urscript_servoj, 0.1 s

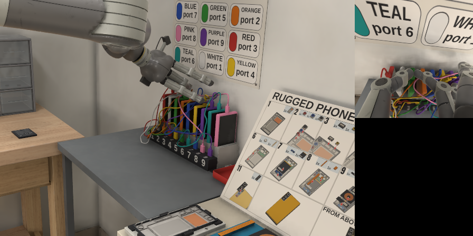R joints 54 96 78 101 48 -81 16, 812 -120 196, 76 -33 -56, -35 -94 8, 0, tips 0 -13 174, 30 112 167, 0 10 176, -30 110 169. Torso joints 913. Base. Camera -263 -810 473, 80 53 -29, 56 -83 4
servoj([0.9464, 1.6725, 1.3557, 1.7585, 0.8338, -1.4133, 0.2868])
rq_move(255)
set_thumb([0.000, -0.013, 0.174])
set_index([0.030, 0.112, 0.167])
set_middle([0.000, 0.010, 0.176])
set_ring([-0.030, 0.110, 0.169])
set_torso([0.913])
set_base([0.000, 0.000, 0.0000])

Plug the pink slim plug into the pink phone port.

servoj([0.9398, 1.6811, 1.3445, 1.7443, 0.8292, -1.4011, 0.2850])
set_thumb([0.000, -0.008, 0.173])
set_index([0.030, 0.107, 0.170])
set_middle([0.000, 0.003, 0.174])
set_ring([-0.030, 0.113, 0.167])
set_base([0.000, 0.000, -0.0002])
